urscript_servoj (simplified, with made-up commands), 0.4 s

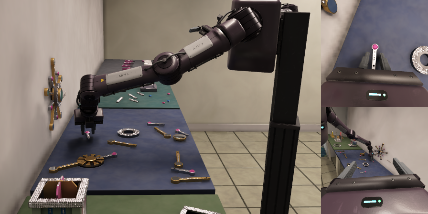R joints 79 129 -95 122 -2 73 -131, 330 -345 398, 41 91 -7, 85 -35 39, 110. L joints 54 25 -32 27 -65 -14 -173, 666 251 29, 30 -47 -83, -84 -55 0, 30. Torso joints 804. Base. Camera -27 1538 539, 27 -92 -27, -96 -29 3
right: servoj([1.3734, 2.2437, -1.6661, 2.1240, -0.0404, 1.2665, -2.2876])
right: rq_move(0)
left: servoj([0.9338, 0.4329, -0.5557, 0.4788, -1.1340, -0.2412, -3.0245])
left: rq_move(185)
set_torso([0.804])
set_base([0.000, 0.000, 0.0000])

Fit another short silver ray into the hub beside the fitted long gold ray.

left: servoj([0.9856, 0.4037, -0.6734, 0.3813, -1.0971, -0.1433, -3.0225])
left: rq_move(250)
set_base([0.000, 0.000, 0.0004])
